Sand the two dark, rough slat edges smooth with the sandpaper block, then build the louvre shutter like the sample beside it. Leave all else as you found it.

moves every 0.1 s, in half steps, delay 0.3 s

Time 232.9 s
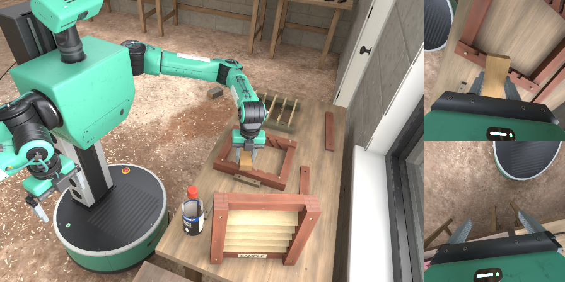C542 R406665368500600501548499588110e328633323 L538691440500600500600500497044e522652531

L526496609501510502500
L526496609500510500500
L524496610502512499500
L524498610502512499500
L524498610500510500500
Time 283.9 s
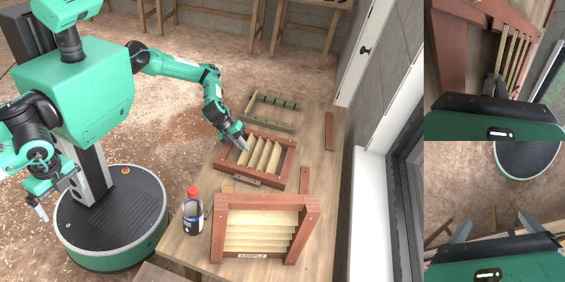C542 R406665368500600501548499588110e328633323 L544707466566570474566429475008e501681572

L500500500
hold
hold
L501500502500500500510
L501500502500500500508
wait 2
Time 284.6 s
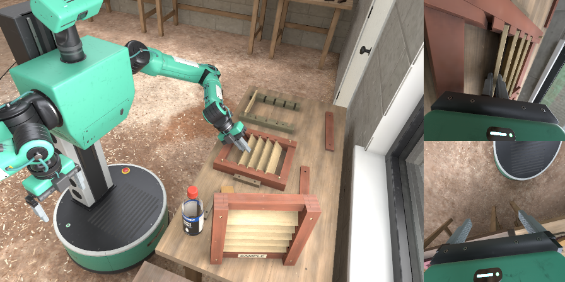C542 R406665368500600501548499588110e328633323 L544708466566570474566429475009e500681572

L490490503
L478476510
L475462530501500506510
L480454559507500517500
L494454584510500526500
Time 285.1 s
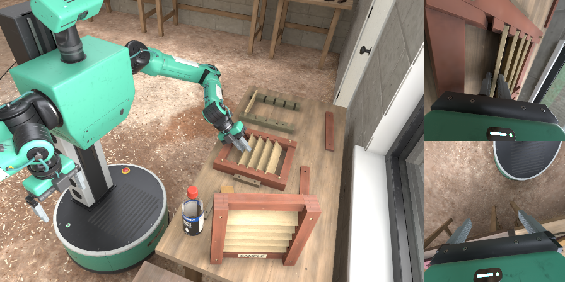C542 R406665368500600501548499588110e328633323 L544707466566570474566429475016e500681572

L506458597511500533500
L513464602513500536500
L517468605513500536500
L518472607512500534500
L516476608510498531500
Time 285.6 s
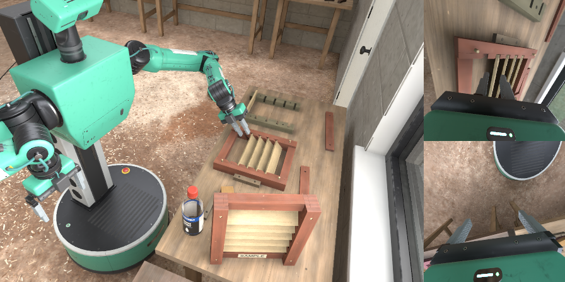C542 R406665368500600501548499588110e328633323 L543696487548586481580448469026e497665587

L516480608511498528500
L517486609510500526500
L517492609509500525500
L518498611508500523500
L520500610509500520500
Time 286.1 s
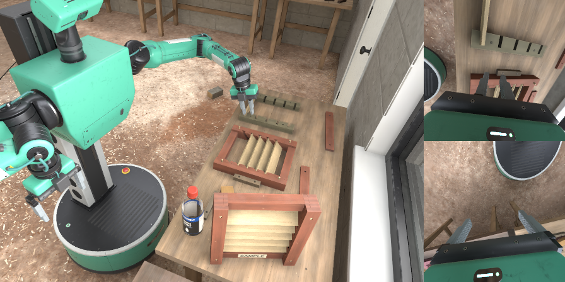C542 R406665368500600501548499588110e328633323 L548690515523597490591475466026e489652600

L520500610508500518500
L516508599507500517500
L512522580505500513500
L509536552505500509500
L504546528503500505500
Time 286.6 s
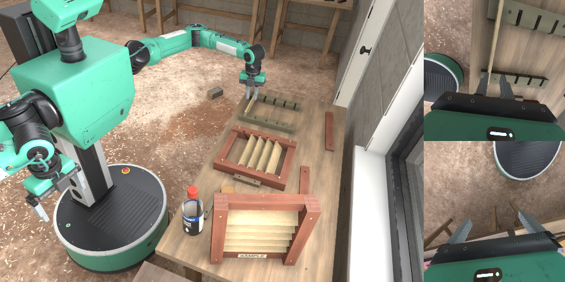C542 R406665368500600501548499588110e328633323 L553690541507600497593493465026e483645606

L500552509
L499548503
L498536501
L497518499
L497508499
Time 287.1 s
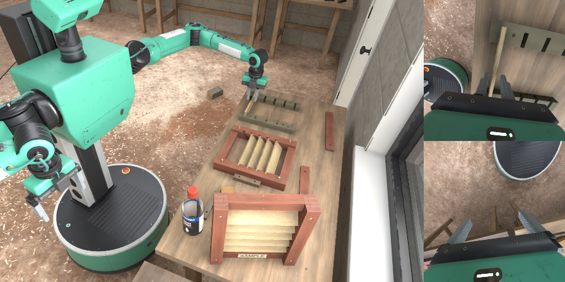C542 R406665368500600501548499588110e328633323 L555701551500600499593500464026e481644607

hold
hold
hold
L498496501500500500474
hold
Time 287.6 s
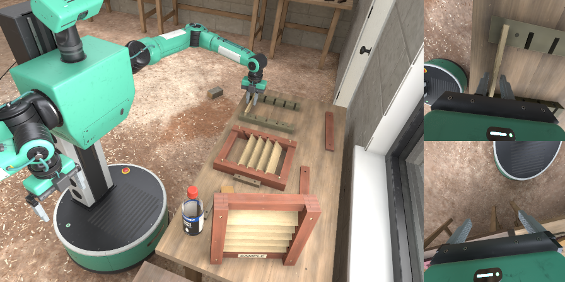C542 R406665369500600501548500588110e328633323 L555706551500600499593499464026e481645607

hold
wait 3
L497488499
L497468499
L497442495
L492418486501500497500
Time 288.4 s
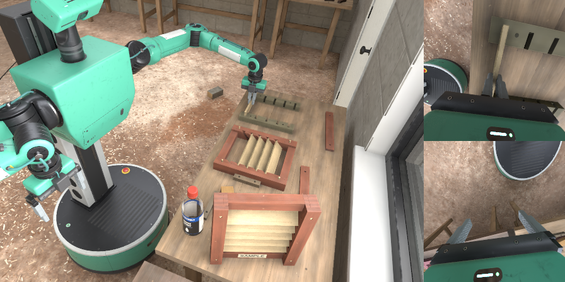C542 R406665369499600501548500588110e328633323 L555705551500600499593500464008e481645607

L481420462498500492500
L469444435498500488500
L459472413496498484500
L456490403495498482500
L456498403494500481500
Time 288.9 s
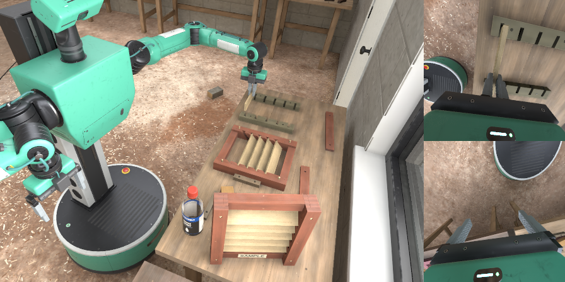C542 R406665369500600501548500588110e328633323 L552689543505600499593495465008e481643607

L456500403496500480500
L456500403494498476500
L456498403494498473500
L456498403492500470500
L457498402491500468500
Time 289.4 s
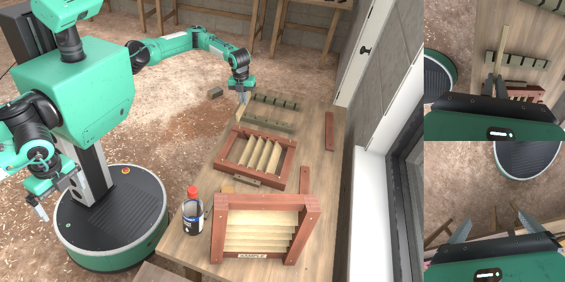C542 R406665368499600501548500588110e328633323 L541688521521598495592478466008e484647605

L458498404490498466500
L461496405492498465500
L460496408492498465500
L460498412492498465500
L465502425492500470500
